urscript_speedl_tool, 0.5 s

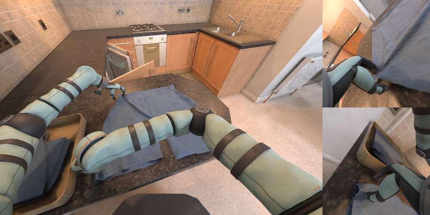R -250 436 101, 0 100 1, -99 0 11, 42, tips 13 12 104, 18 66 105, 3 67 105. L -258 436 502, 0 100 0, -77 0 -64, 41, tips 13 -13 105, 18 -67 105, 3 -67 105. Base. Head 0 39. Camera 1364, 0 73 69, 100 0 0

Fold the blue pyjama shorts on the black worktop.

speedl(in_tool([0.000, 0.000, 0.003, 0.00, 0.00, 0.00]), a=5) # right
rq_move(124) # right
set_thumb([0.000, 0.000, 0.000]) # right
set_index([0.000, 0.000, 0.000]) # right
set_middle([0.000, 0.000, 0.000]) # right
speedl(in_tool([0.001, 0.000, 0.005, 0.00, 0.00, 0.00]), a=5) # left
rq_move(124) # left
set_thumb([0.000, 0.000, 0.000]) # left
set_index([0.000, 0.000, 0.000]) # left
set_middle([0.000, 0.000, 0.000]) # left
set_base([0.000, 0.000, 0.000])
set_head([0.00, 0.00])
